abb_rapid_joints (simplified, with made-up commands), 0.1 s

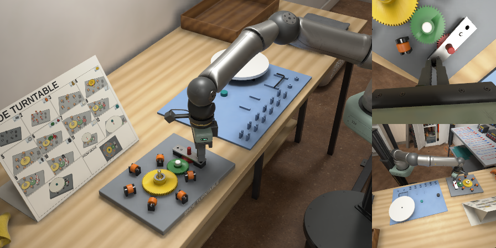R joints 38 70 67 66 -62 79 -135, 690 -92 60, 0 0 -100, -39 -92 1, 9. Torso joints 466. Base. Camera 1254 827 1003, -39 -69 -61, -87 50 -1
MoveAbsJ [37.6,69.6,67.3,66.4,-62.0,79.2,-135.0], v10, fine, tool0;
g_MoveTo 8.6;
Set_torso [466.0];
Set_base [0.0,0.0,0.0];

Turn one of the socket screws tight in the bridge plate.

MoveAbsJ [36.8,68.2,64.6,66.2,-59.3,77.9,-106.4], v150, fine, tool0;
g_MoveTo 0.5;
Set_base [-0.1,0.0,0.0];
